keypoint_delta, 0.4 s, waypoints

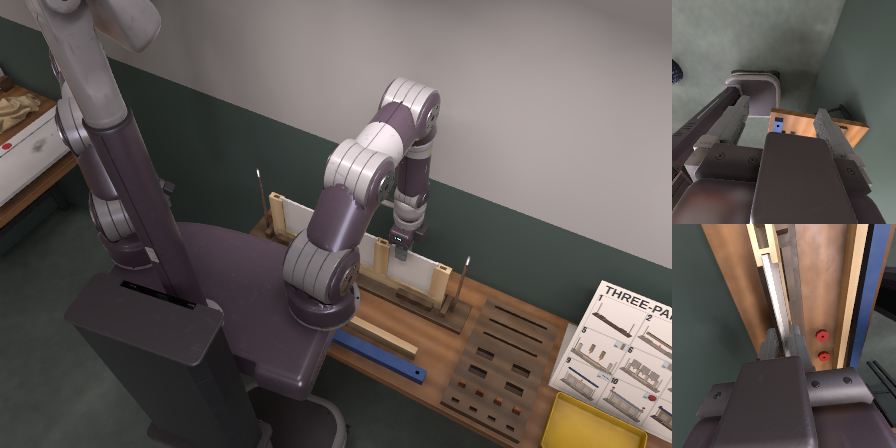R 149 1093 784, 0 100 0, -49 0 -87, 19. L -493 1073 891, 0 100 -1, 49 1 87, 94. Base. Camera 1276, -1 78 62, 100 2 0

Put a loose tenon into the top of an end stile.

R503469492500500500500500500 L500500500
